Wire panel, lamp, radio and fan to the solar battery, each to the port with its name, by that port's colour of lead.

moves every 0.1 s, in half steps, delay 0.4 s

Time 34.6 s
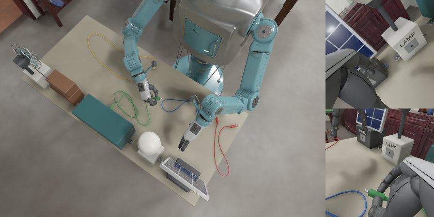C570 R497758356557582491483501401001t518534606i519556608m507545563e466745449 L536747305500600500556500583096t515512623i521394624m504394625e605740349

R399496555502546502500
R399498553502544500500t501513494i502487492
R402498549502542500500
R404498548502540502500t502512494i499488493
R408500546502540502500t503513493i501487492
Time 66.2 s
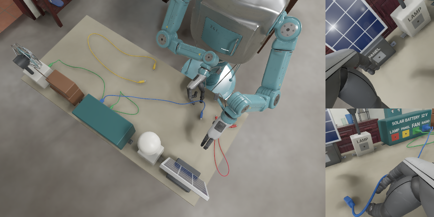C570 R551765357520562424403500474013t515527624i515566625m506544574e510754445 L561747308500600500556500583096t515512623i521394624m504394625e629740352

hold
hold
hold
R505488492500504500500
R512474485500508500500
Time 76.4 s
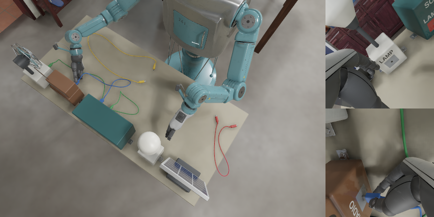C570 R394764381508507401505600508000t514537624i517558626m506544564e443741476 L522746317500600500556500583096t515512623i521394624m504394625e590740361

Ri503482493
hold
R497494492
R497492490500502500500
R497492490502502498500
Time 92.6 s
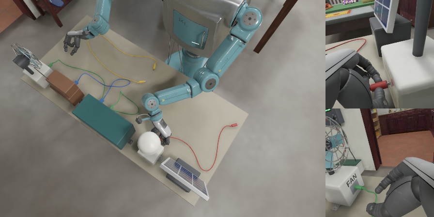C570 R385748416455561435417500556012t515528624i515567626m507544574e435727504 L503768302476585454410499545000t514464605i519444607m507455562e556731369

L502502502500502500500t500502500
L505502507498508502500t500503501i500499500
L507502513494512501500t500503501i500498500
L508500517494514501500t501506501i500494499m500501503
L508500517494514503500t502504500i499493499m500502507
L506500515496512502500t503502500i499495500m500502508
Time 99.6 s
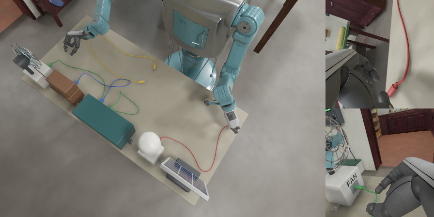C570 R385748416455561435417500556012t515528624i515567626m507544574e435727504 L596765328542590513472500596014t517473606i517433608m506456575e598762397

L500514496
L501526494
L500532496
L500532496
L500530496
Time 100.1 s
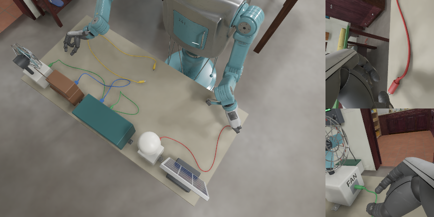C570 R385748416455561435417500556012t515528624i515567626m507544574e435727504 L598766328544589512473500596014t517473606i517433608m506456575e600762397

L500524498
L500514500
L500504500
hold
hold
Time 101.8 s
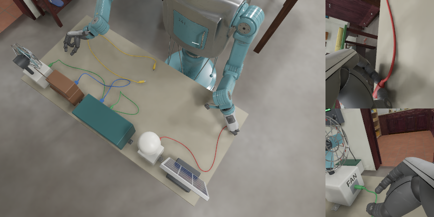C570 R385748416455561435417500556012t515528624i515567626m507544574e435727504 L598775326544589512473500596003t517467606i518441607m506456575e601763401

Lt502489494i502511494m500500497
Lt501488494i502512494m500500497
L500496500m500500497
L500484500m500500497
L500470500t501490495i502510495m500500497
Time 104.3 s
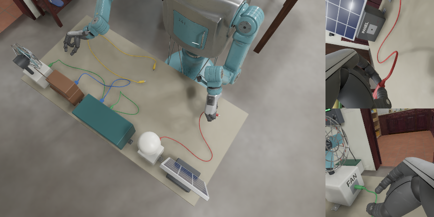C570 R385748416455561435417500557012t515528624i515567626m507544574e435727504 L567753334543589482540499592002t518466606i518442608m507455563e595761394

L392502508502560500500e500476450
L389510506502560502500e495474453
L385516503502560502500e484476460
L383524499502560502500e471480473
L382528495502560502500e470474466
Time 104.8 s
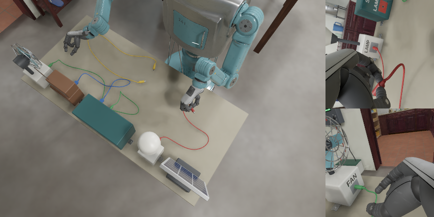C570 R385747416455561435417500556012t515528624i515567626m507544574e435727504 L536749339525589461586498551001t516464605i519442608m507455563e590756383

L382532493502560502500e470464458
L382534491502558502500e465454452
L382534491504558504500e457444449
L389534485504556504500e449436454
L407532469502548504500e441440469
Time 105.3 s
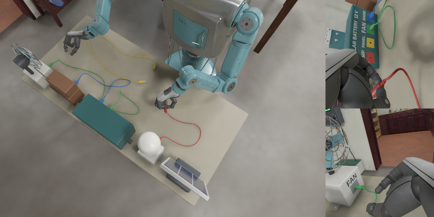C570 R385748416455562435418500557012t515528624i515567626m507544574e435727504 L504754339501589455600497498000t516464606i518442608m507455563e583749373

L426530457500538502500
L450524458502528502500t503489495i503513492
L470518464502518502500
L486510478500508502500
hold
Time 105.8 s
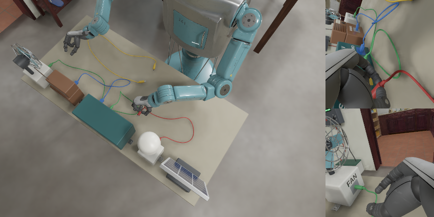C570 R385747416455561435418500557012t515528624i515567626m507544574e435727504 L477762336481590460589499454000t516464606i518442608m507455563e571736364

L500500498t502492497i502509495
Lt501496498i501506496m500500499
L500500498500500500500
hold
L500500500
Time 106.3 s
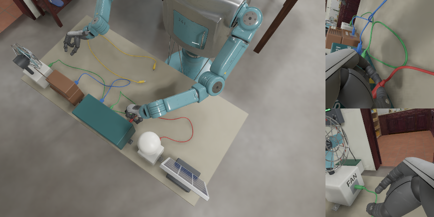C570 R385748416455561435417500556012t515528624i515567626m507544574e435727504 L469766329474590464581500441001t517464606i518443608m507455563e562728363

Lt501494498i501507496
L502506502500498500500t501493498m500500501
L504508500500496500500
hold
L498502498
L496500496
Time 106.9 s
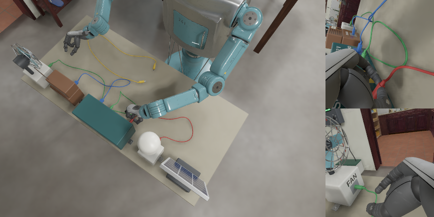C570 R385748416455562435417500556012t515528624i515567626m507544574e435727504 L469766329474590464581500441001t518465606i518443608m507455562e562729363

L496500496
L496500496500502500500
L497498494
L495496491500504500500t501492497i502509495
L495494491t500490495i502511493
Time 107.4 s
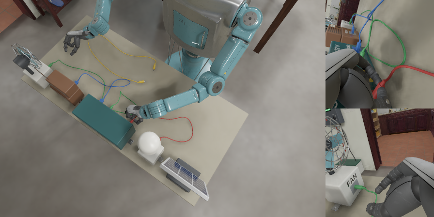C570 R385748416455562435417500556012t515528624i515567626m507544574e435727504 L469767329475590464582500443001t518465606i518443608m507455563e562729363

L493492489500504502500t500489494i502512492
L493494487500504502500t500487493i503513491
L491494487t500486493i502514491
L489496491500504500500t499484492i498514491
L492496485t499485492
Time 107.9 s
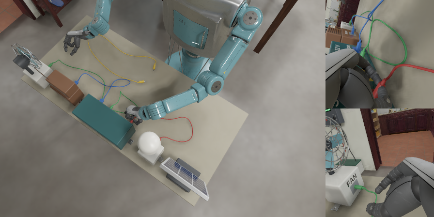C570 R385748416455561435417500556012t515528624i515567626m507544574e435727504 L469767328474590464581499441001t519465606i518443608m507455563e560727363

L494498481498502502500
L492498479t498485491i503514492
L492496479
L498502498500500500500
hold
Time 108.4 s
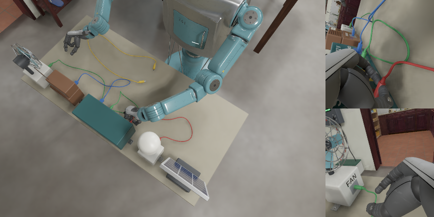C570 R385747416455561435417500557012t515528624i515567626m507544574e435727504 L467767327473590466578500438000t522464606i519443607m507455563e557724363

hold
hold
hold
hold
L500500498t498487493i502512493
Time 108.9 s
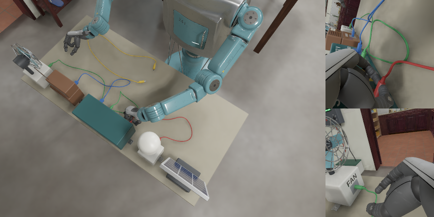C570 R386747416455561435417500556012t515528624i515567626m507544574e435727504 L467767327472590466578500437000t522464605i519443607m507455563e557724363

L502502500t499495498i501505498
L502502502t500501500i499500500
Li497499500
L504502504500496500500t500501500i499498499
L507504507500492500500t500502501i499498499
L511504509498490500500t500505499i499496499
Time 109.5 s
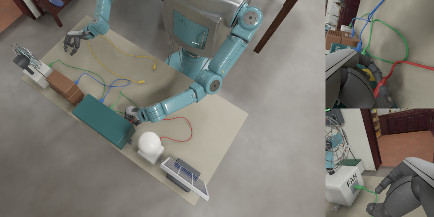C570 R385748416455561435417500556012t515528624i515567626m507544574e435727504 L468767327472590466578500437001t522465606i522443607m507455563e558725363

L511502509498492502500t498505500i499495500m500501505
L507502507498494502500t497503500i499496501m500502507
L506502505500496500500m500502508
L502500502500498500500t498499500m500500506
Lm500499504
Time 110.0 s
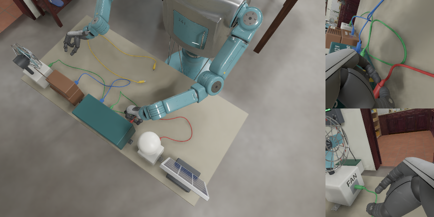C570 R385748416455561435417500556012t515528624i515567626m507544574e435727504 L469768329474589464581500442007t522469606i518439607m507455563e562730363

hold
Lt499500500
Lt499497500i500503500m500500501
L498502502t500495500i501505500
hold
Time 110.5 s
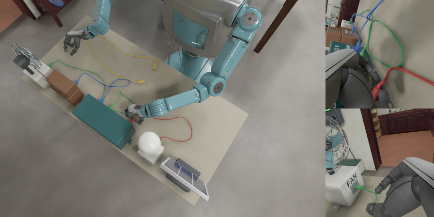C570 R385748416455561435417500556012t515528624i515567626m507544574e435727504 L470768330474589462583500444009t518471606i518436608m507457573e564731363

L498502502t500497500i501505500
Li501505500
Lt500499500i500505500
Lt500498500i500505500
L500498498t500497500i500505500
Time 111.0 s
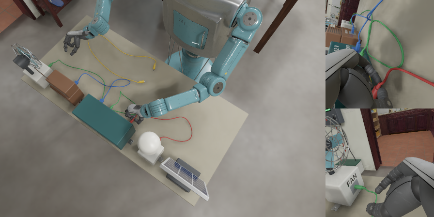C570 R385748416455561435417500556012t515528624i515567626m507544574e435727504 L470768330474589463583500444003t518466606i518440608m507456574e563731364

L499496494t500501500i500501500
L497494490500502500500t500495497i501506497m500500499
L495492487t501489494i503511493m500500497
L495494487500502500500t501483490i503516489
L494494485498502502500m500500497
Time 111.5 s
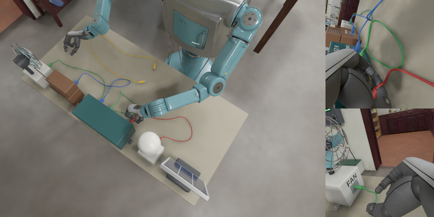C570 R385748416455561435417500556012t515528624i515567626m507544574e435727504 L470768330475589463583500444000t518464607i519446609m507456574e563731364

L492496481498502502500i503514491m500500497
L492498479500502500500m500500497
L491498477500502500500t500487494i502511494m500500497
L491498475498502502500m500500497
L498504498500500500500m500500497
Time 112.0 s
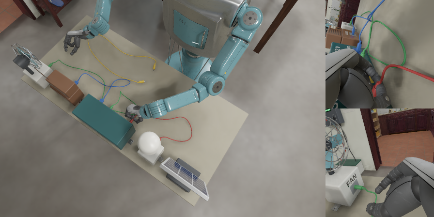C570 R386747416455561435417500556012t515528624i515567626m507544574e435727504 L469767329473589464581500441000t519461603i520451604m507456570e562729363

Lm500500497
Lt501486493i503512493m500500497
Lt501485492i503513492m500499498
Lt501485491
Lt501484491i503514491m500499499
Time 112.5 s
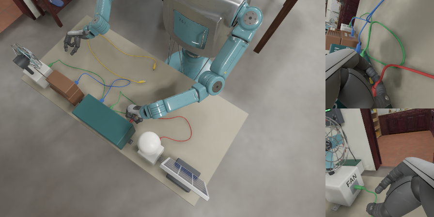C570 R385748416455562435417500556012t515528624i515567626m507544574e435727504 L469768329473589464580500440000t519460605i520451606m507456565e561729363

Li503514490
Lt501487492i503511492m500500501
L498498498t499497498i500499498m500500504
Lt498508500i498487501m499500506
L500498498t499512502i498484502m499501506
L500498500t499511502i498486502
Lt500507501m500500502
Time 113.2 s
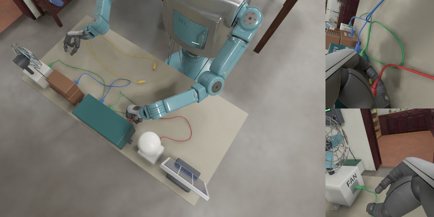C570 R385748416455561435417500556012t515528624i515567626m507544574e435727504 L469768329474590465580500440000t519460606i520451607m507455563e561728363

Lm500500502
Lm500500504
hold
L504492504
L507480509
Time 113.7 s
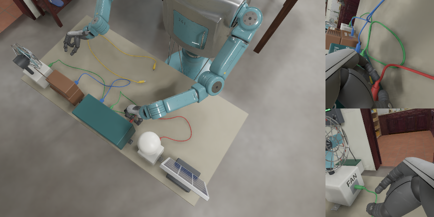C570 R385748416455561435417500556012t515528624i515567626m507544574e435727504 L469768329473590465580500440012t518472607i517434608m506456570e561729363

L513466512
L515458512500498500500
L512462503500496500500
L506476487498492502500
L500490482
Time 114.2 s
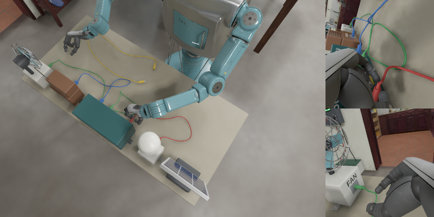C570 R385748416455561435417500556012t515528624i515567626m507544574e435727504 L470765331474590464580500440013t518473607i517433608m506456574e563729362

L499498490500498500500
hold
hold
L494510503t500499499i500501499
L489520505t500499500i500501500
